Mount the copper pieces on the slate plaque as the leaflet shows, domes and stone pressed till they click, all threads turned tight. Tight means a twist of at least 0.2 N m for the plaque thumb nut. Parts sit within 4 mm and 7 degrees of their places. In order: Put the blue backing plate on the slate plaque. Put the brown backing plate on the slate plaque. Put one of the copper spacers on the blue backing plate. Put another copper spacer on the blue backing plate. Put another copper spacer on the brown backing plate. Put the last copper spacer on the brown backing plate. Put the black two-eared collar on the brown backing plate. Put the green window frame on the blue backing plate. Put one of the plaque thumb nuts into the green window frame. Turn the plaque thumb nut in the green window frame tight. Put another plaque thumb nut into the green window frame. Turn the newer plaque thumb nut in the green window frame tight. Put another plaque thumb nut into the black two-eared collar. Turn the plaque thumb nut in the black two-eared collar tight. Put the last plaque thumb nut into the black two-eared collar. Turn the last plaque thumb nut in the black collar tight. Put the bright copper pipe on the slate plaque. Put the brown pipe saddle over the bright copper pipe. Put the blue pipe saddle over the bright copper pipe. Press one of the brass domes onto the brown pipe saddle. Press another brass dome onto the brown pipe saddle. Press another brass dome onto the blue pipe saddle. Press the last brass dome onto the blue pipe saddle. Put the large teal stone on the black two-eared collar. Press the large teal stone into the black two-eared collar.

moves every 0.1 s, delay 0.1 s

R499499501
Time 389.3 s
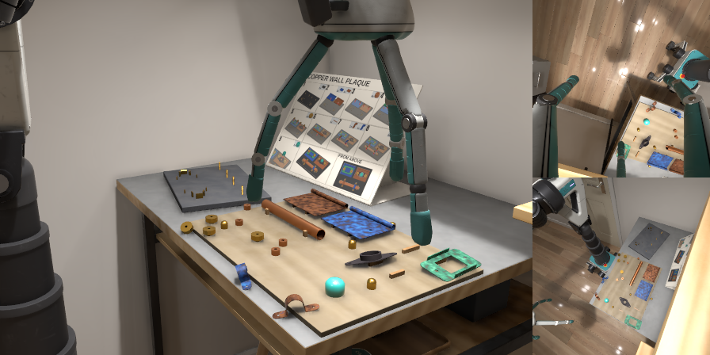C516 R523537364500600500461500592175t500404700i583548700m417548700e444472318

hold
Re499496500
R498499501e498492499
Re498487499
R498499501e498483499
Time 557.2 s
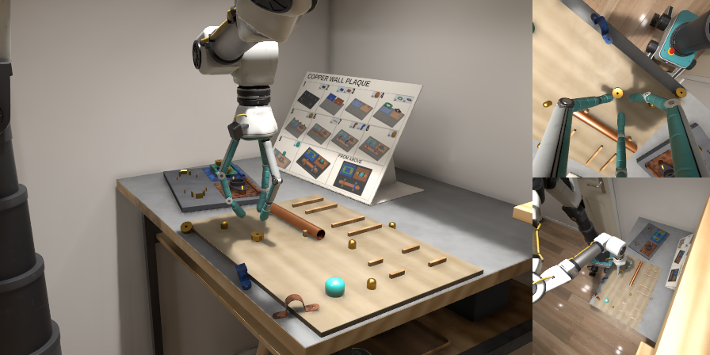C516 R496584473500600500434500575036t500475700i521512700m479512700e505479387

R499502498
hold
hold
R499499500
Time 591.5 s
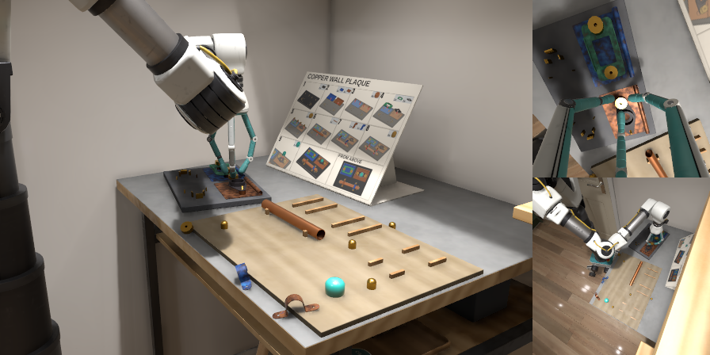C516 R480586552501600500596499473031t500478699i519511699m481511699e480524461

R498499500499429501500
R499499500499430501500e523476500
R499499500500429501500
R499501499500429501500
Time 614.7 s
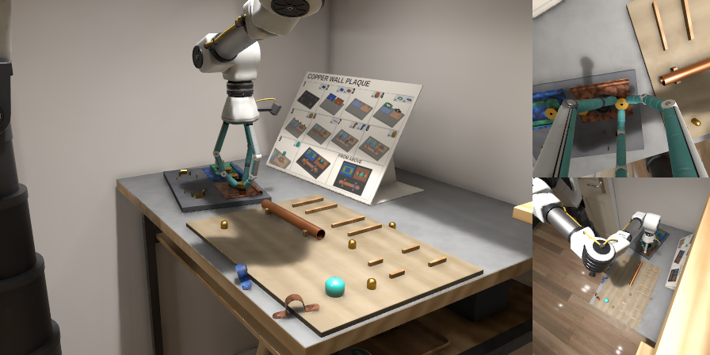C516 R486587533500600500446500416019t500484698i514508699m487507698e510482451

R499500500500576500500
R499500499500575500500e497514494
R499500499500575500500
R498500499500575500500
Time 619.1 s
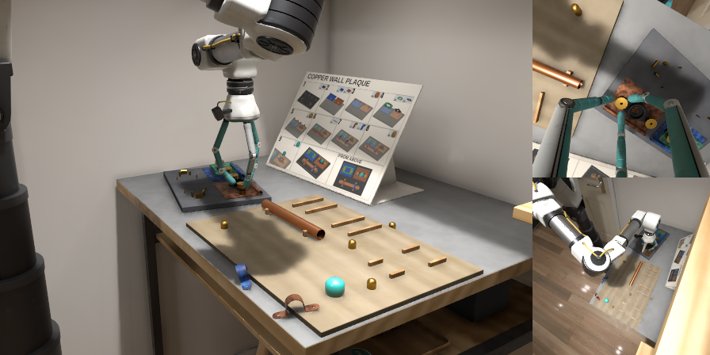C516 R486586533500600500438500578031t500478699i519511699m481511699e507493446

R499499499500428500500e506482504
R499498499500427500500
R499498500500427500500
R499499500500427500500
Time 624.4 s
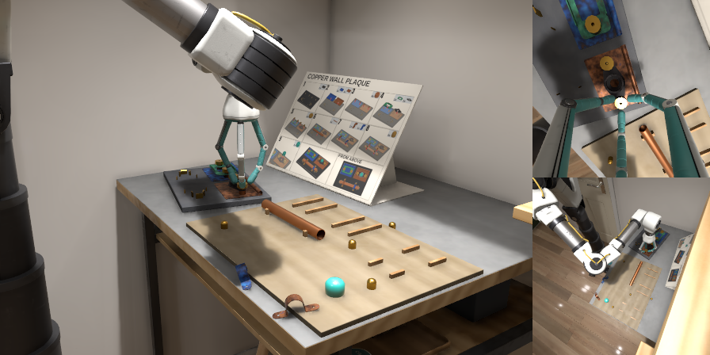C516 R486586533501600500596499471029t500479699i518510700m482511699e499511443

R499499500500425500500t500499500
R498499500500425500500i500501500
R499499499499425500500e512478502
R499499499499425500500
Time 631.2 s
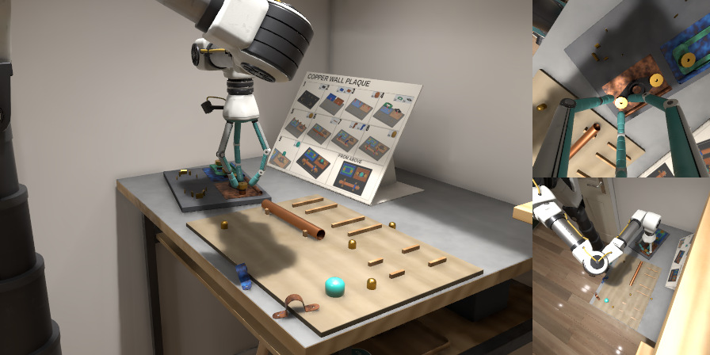C516 R487586533501600500553500585031t500478700i519511699m481511699e504502444

R498499499500425500500
R498498500500425500500e508481504
R498499499499425500500
R499498500499425500500
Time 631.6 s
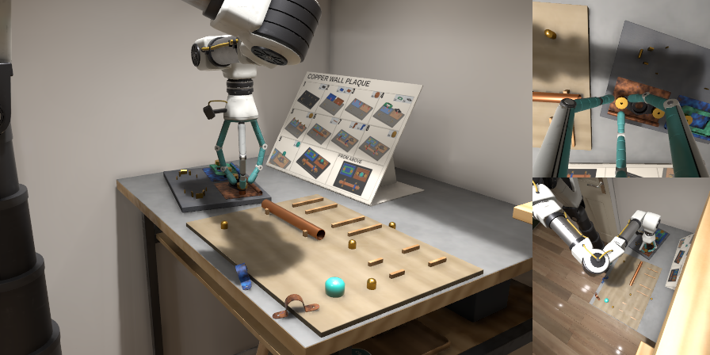C516 R486586533501600500479500598031t500478700i519511699m481511699e506498445

R499499500499425500500
R499499500500425500500e507481505
R499499500500424500500
R499498500500424500500
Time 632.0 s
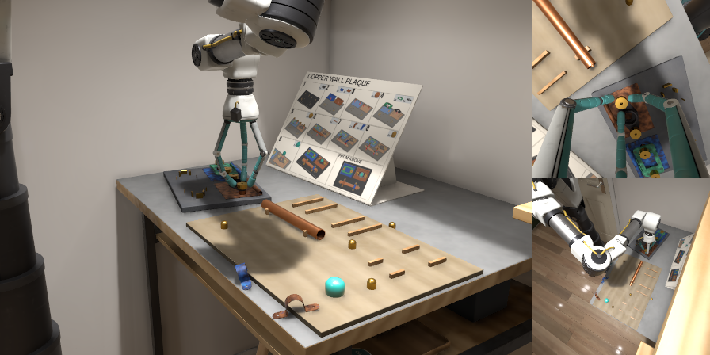C516 R486586533500600500407500536031t500478700i519511699m481511699e508490447

R499498500500425500500
R499498500500425500500
R498499499499425500500e504483504
R499499499499424500500
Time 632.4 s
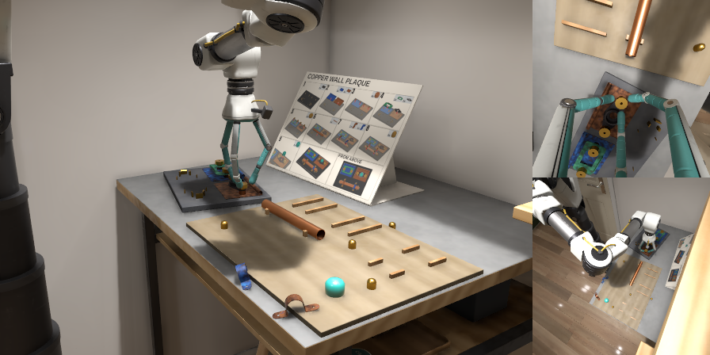C516 R486586533500600500413500451031t500478700i519511699m481511699e510485449

R499499500500424500500t500504500i497499500m502499500
R499501500500425500500t500506500i496498500m504498500
R499503500500429500500t500506500i496498500m504498500
R498504500500449500500t500506500i496497500m504498500e501491505
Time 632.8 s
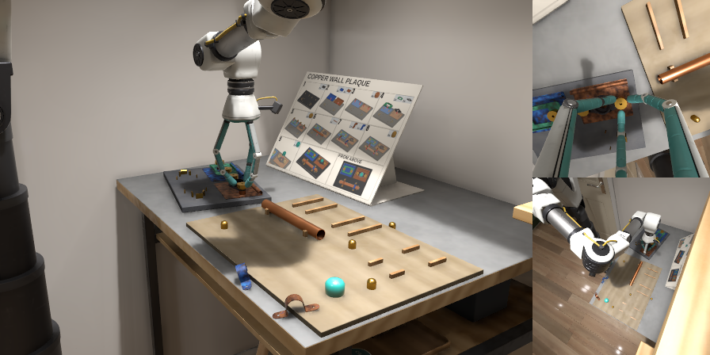C516 R487586533500600500482500402023t500483700i515509699m484509699e510480451

R498503500500477500500t500501499i496498500m504498500
R498501499500515500500t500504498i498499499m503498499
R498501499500545500500t500508497i492495497m510494497
R498500499500565500500t500514496i485492494m515491494
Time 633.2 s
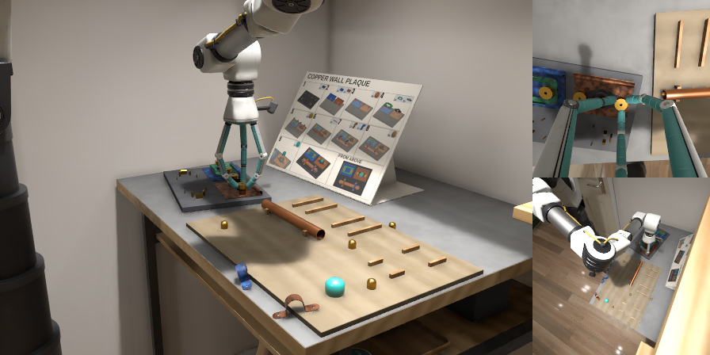C516 R486587533500600500491500400021t500483699i515507699m485509700e510479452

R499500499500572500500t500516495i482493493m516489493
R499500499500575500500i482494493e498514493
R499499499500575500500m515488493
R498499500500576499500
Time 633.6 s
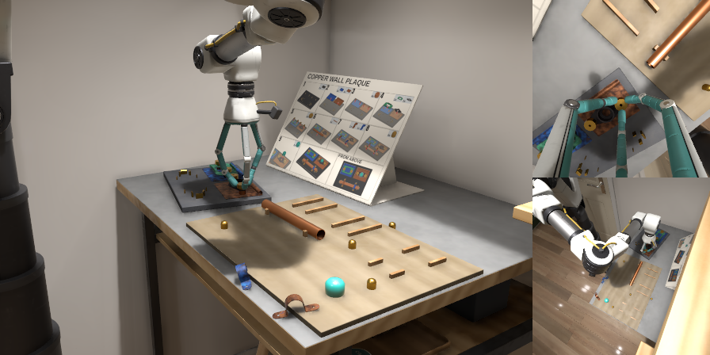C516 R487587533500600500420500440018t500485699i513506699m486509699e510484450

R498499500500576499500
R498499500500576500500
R499499501500576500500e495515494
R499499501500575500500
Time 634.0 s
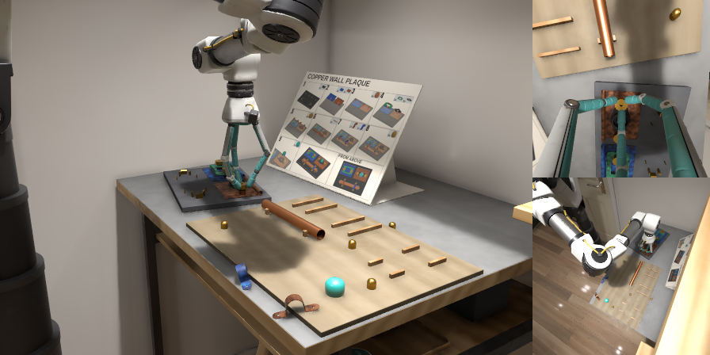C516 R486587533500600500403500524018t500485699i513507699m486509699e508490448

R499499501500575500500
R499499501500576500500t500513496i482494494m516486493
R499499501500576499500e494517494
R500499501500576499500
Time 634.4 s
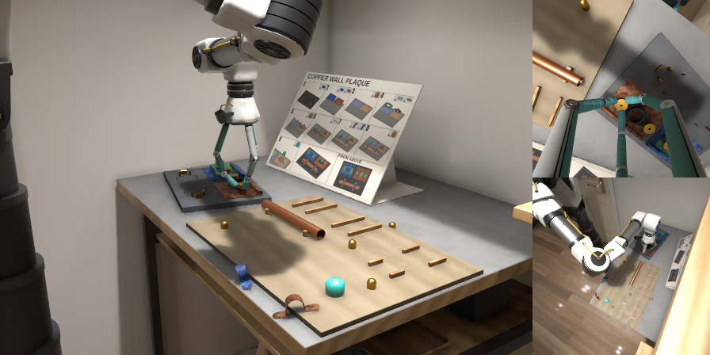C516 R486588533500600500467500595018t500485699i514507699m486509699e506497445

R500499501500576499500
R500499500500576500500
R500499500500576500500i481495494e491517494
R501499500500575499500
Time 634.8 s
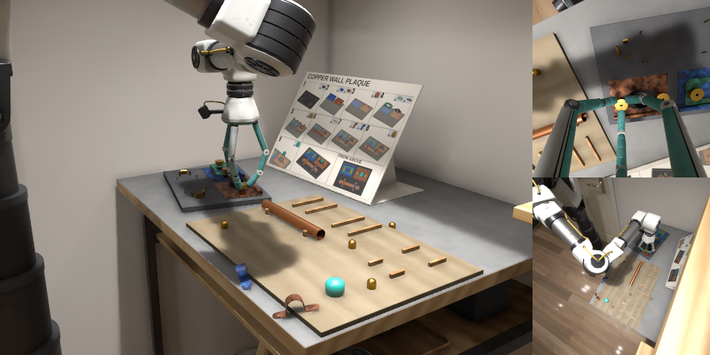C516 R486587533500600500543500590018t500485699i513507699m486509699e504502444

R501499500500575499500
R501499499500576499500
R500500499500576499500e488520495
R500499499500576499500
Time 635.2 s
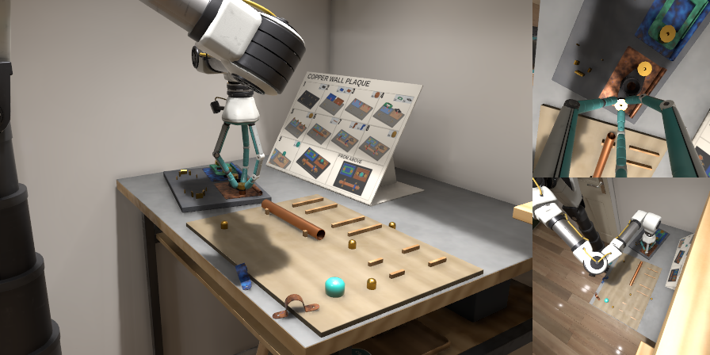C516 R486588534500600500599500513018t500485699i513507699m485508699e499510443

R500499498500576499500
R500499498500576500500e484522497
R499499498500571500500t500510497i486496495m512491495
R499499498500551500500t500504499i495499499m504497499
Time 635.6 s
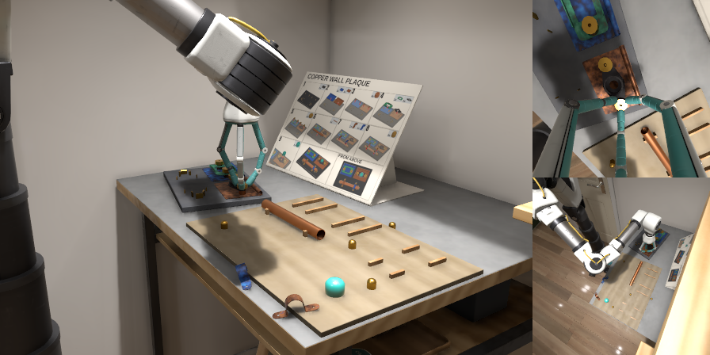C516 R486588534500600500573501432019t500485699i513508699m485508699e493518442

R499498498t500499500i501500500m499500500
R498498499499510499500t500499500i501501500m499501500
Rt500499500i501502500m498501500
Rt500498500i501502500m498501500
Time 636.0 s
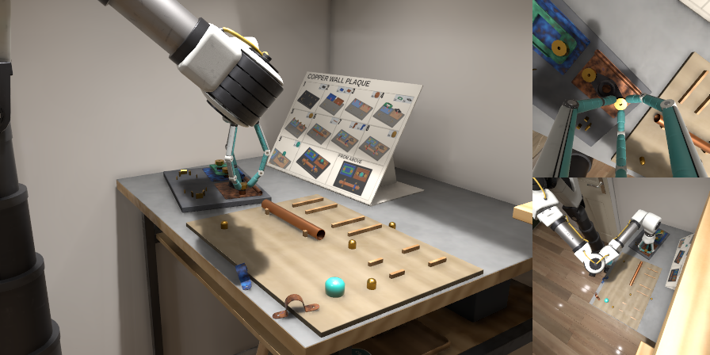C516 R487587533500600500555500417023t500483700i515508699m484509699e491520442

Rt500496500i502502500m497502500
Rm498501500
Rt500496500
Rt500496500
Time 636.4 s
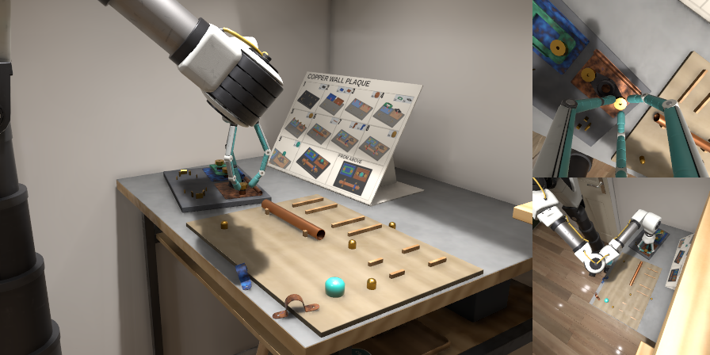C516 R487587533500600500555499417027t500481699i517510699m481510699e491520442

R498498501501496500500
R498496501500476500500
R499494500500453500500t500496501e516481499
R499495500500436500500e519476500
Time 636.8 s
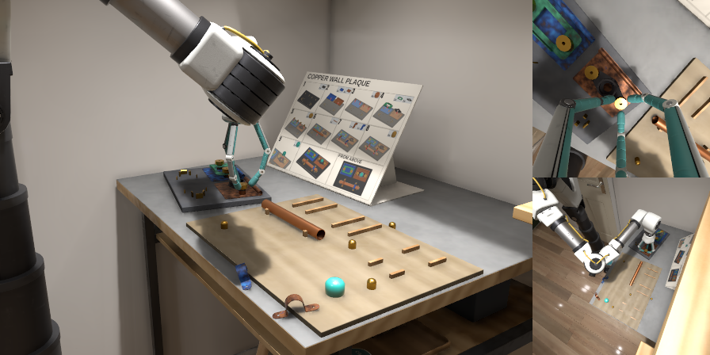C516 R486586533500600500573500432030t500478699i517510700m481510699e493518442

R499497499500429500500e519475499
R499498499500426500500t500501500i501501500
R499498499500426500500
R499499500499426500500
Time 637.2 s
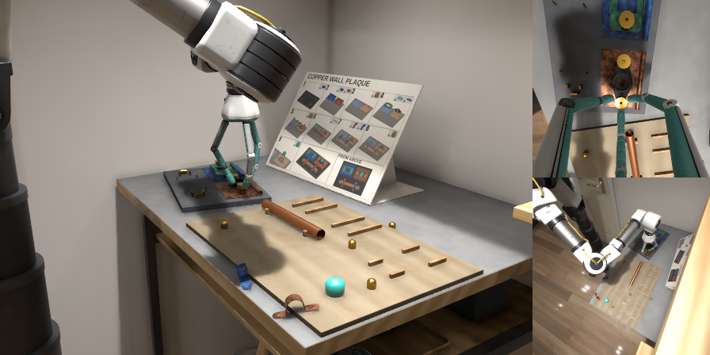C516 R486586533501600500600499510030t500478699i518511700m481510699e499510442

R499499500499426500500i501500500e513478503
R499499500499426500500
R499498499500426501500
R499499499500426501500
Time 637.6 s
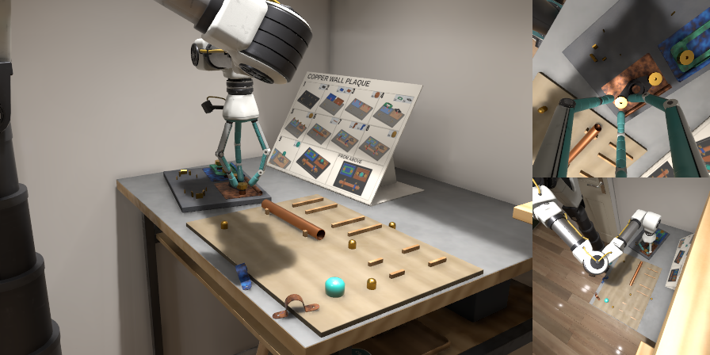C516 R486586533501600500565500576031t500478699i519511700m481510699e502504444

R499499500500425501500e510480503
R498499500500425500500
R499498500500426500500
R499498500500426500500
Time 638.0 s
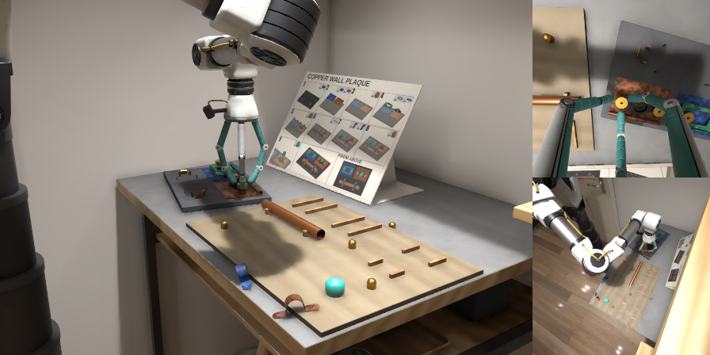C516 R486586533500600500484500599031t500478699i519511700m481510699e505498445

R499498500500426500500e507482505
R498499500500426500500
R499499500500426499500
R499499499500426499500
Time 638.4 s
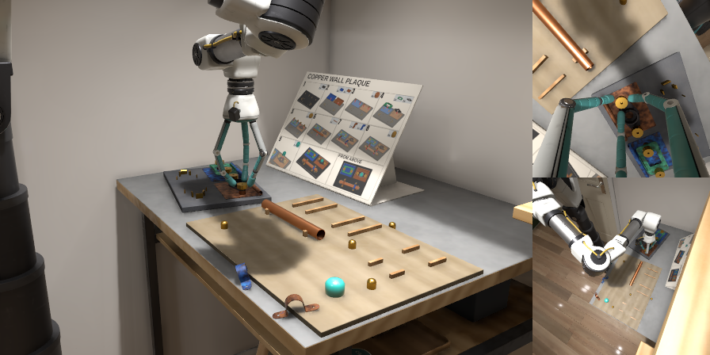C516 R486586533500600500414500552031t500478699i519511700m481510699e508492446

R499499499500425500500e505483505
R499499500499425500500
R499499501499426500500
R498499500500426500500
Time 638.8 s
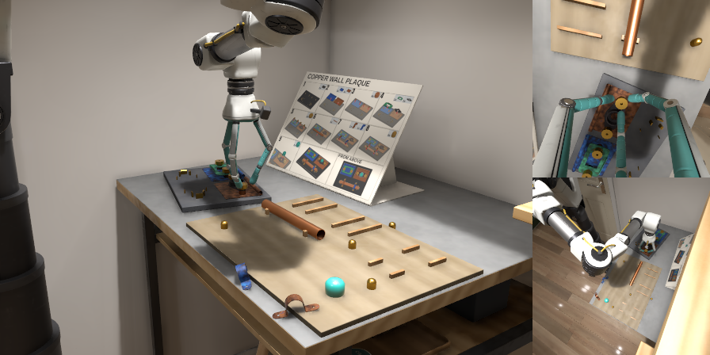C516 R486586533500600500410500457031t500478699i519511700m481510699e509486449

R499499500500426500500t500502500i497499500m502499500e504484505
R498501499500425500500t500505500i495498500m504498500
R499503500500429500500m504498500
R499504500500450500500t500505500i496497500m504498500
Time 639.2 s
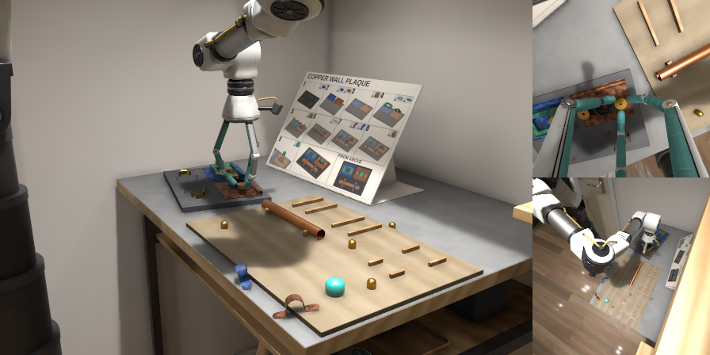C516 R486587533500600500474500403023t500482699i515509700m484509699e510481451

R499503500500477500500t500499500i496497500m504498500
R498501499500514500500t500506498i493495497m508496497
R498500500500545500500t500513495i485492493m517491493
R499500500500564500500t500519493i478489490m523487490e498512494
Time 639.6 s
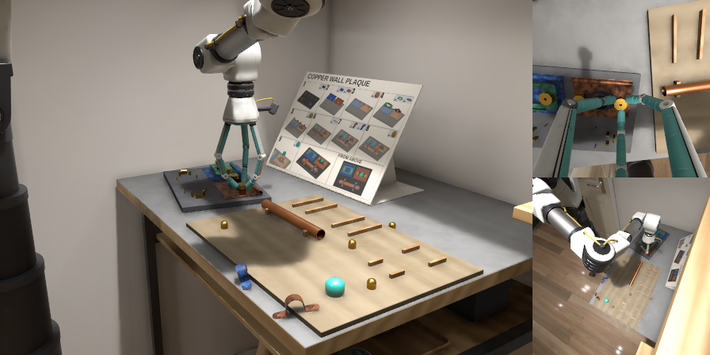C516 R486588533500600500474500403019t500483699i514506699m486509699e510482451

R499499500500572500500t500515495i480493493m517488493
R499499500500574499500t500511497i484495495m513489494
R499499500500574499500t500512497i481494494m516487493
R499499500500574499500t500514496i479493492m518485492
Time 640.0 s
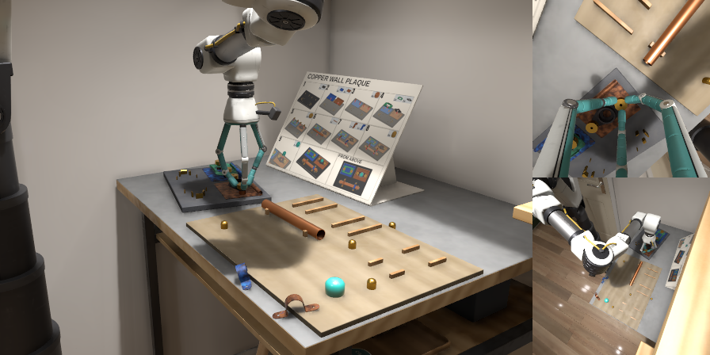C516 R486588533500600500410500456019t500485698i513507699m486509699e509487449

R499499500500574500500t500515495i477491491m521484491e496515493
R499499500500575500500
R499499500500575500500m520484491
R499499500500575499500i476492491m519483491e495515494
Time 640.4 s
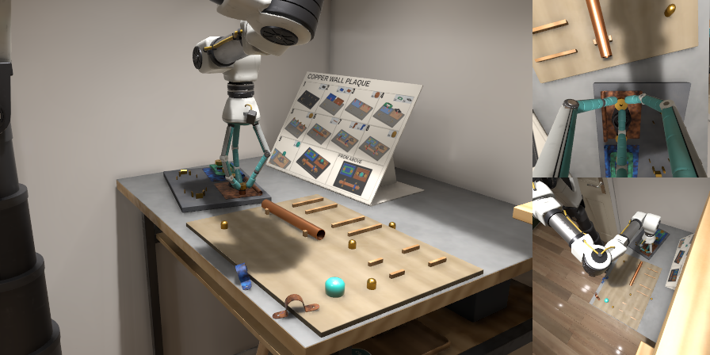C516 R486588533500600500405500530018t500485698i513507699m487509699e508491447

R499500500500575499500
R500499501500574499500
R500499501500574500500
R500499500500574500500e493516494
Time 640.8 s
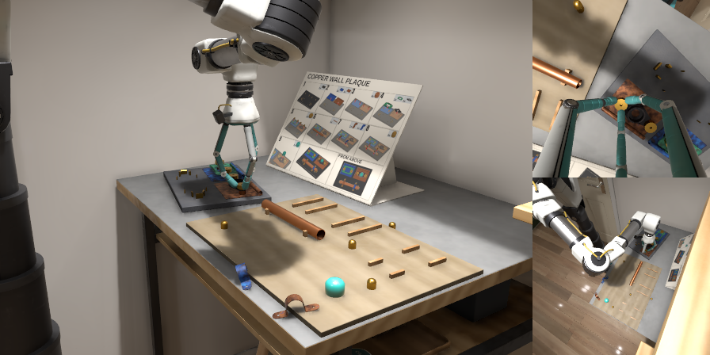C516 R486588533500600500471500596018t500485698i513507699m486508699e505498445

R500499500500575499500
R500499500500575499500
R500499500500575499500
R500499499500575500500i476493491m520484490e491518495
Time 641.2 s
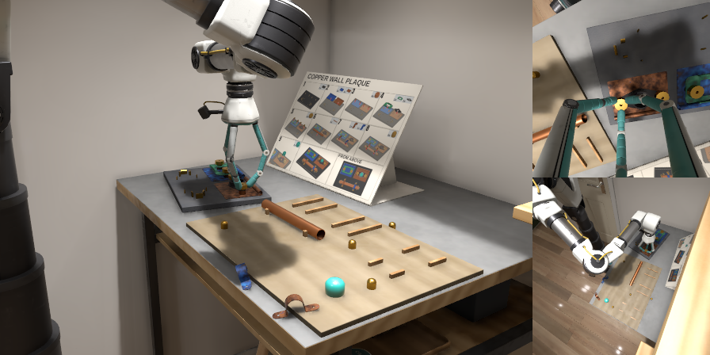C516 R486588533500600500555500583018t500485698i513506699m486508699e502504444

R500499499500575500500
R500499499500575500500i475496491m520483490
R500500499500574499500
R500499499500574499500e486520497
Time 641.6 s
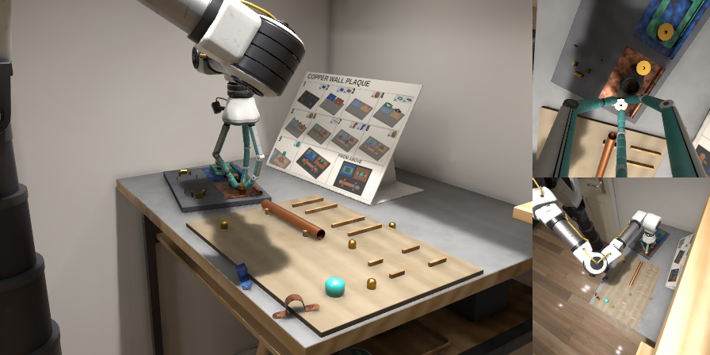C516 R486588533500600500599500511018t500485698i513506699m486509699e498511442

R499499499500575500500
R499499499500575500500i474497491m519481490
R499499499500571500500t500511496i482495493m514486493e483521499
R499498499500551500500t500504499i493500498m503493498
